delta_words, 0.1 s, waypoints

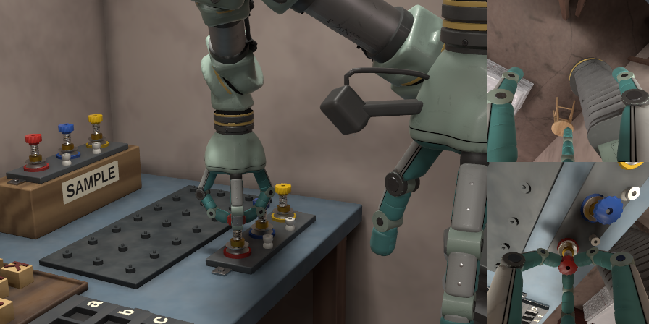R -20 409 1069, 0 100 -1, 89 -1 -46, 21, tips 0 -19 131, 17 9 131, -16 9 131. L 148 210 447, 0 100 0, -59 0 81, 142, tips 0 82 147, 71 -41 147, -71 -41 147. Base. Camera 468, -1 28 96, 100 2 0

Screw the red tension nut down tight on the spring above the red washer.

R up 1 cw 36 close 14t500514491i480490484m518489485 L right 0 tipaway 0 B500500500
